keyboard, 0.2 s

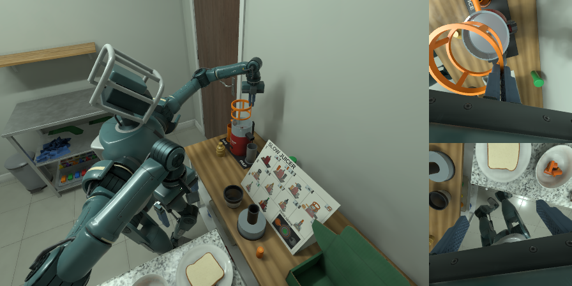R -117 534 347, 0 100 -1, -61 0 -80, 110. L 177 585 1006, 0 100 -2, 100 0 -5, 4. Base. Camera 939, -2 65 76, 100 4 0

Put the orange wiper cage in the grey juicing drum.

L> d8 f27 w9 x4
